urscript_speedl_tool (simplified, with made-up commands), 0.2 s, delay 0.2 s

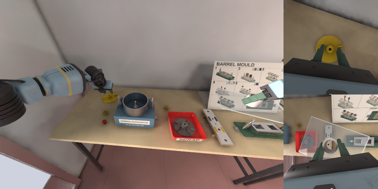R 431 246 273, -5 88 47, 99 -2 14, 41. L -239 407 538, 1 88 47, 100 0 -3, 40. Base. Head 2 39. Camera 467, 0 63 78, 100 0 0

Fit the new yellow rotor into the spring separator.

right: speedl(in_tool([0.000, 0.000, 0.000, 0.00, 0.00, 0.00]), a=5)
right: rq_move(182)
left: speedl(in_tool([-0.030, -0.001, 0.058, 0.00, 0.00, 0.00]), a=5)
left: rq_move(162)
set_base([0.000, 0.000, 0.00])
set_head([0.00, 0.00])
